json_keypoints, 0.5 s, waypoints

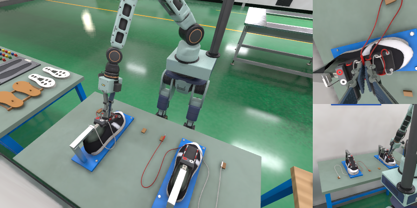R 540 -226 126, 45 -1 -89, -89 2 -45, 4. Base. Camera 892 206 698, -64 -30 -71, -44 90 2
{"arm": {"points": [486.5, -225.1, 233.4, 550.7, -225.9, 131.3, 529.4, -225.5, 120.7]}, "base": [0.0, 0.0, 0.000]}

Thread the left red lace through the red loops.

{"arm": {"points": [489.1, -224.3, 228.5, 559.9, -225.2, 129.6, 525.2, -224.8, 112.4]}}
